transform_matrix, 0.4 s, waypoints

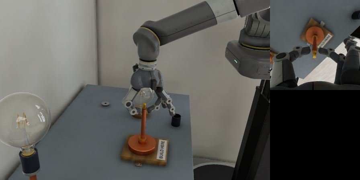R 523 266 178, 0 0 -100, -92 -40 0, 23, tips 0 -26 157, 30 100 173, 0 21 160, -30 100 174. Base. Camera 543 1070 656, 2 -90 -44, -100 -4 4
matrix: 0.403 -0.915 0.001 0.523 -0.915 -0.403 0.001 0.266 0.000 -0.001 -1.000 0.178; gripper: 0.023; thumb: 0.000 -0.026 0.157; index: 0.030 0.100 0.173; middle: 0.000 0.021 0.160; ring: -0.030 0.100 0.174
base: 0.000 0.000 0.000

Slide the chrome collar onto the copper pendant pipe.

matrix: 0.472 -0.882 0.003 0.524 -0.882 -0.472 0.000 0.263 0.001 -0.003 -1.000 0.227; gripper: 0.049; thumb: 0.000 -0.037 0.159; index: 0.030 0.121 0.160; middle: 0.000 0.034 0.160; ring: -0.030 0.123 0.158
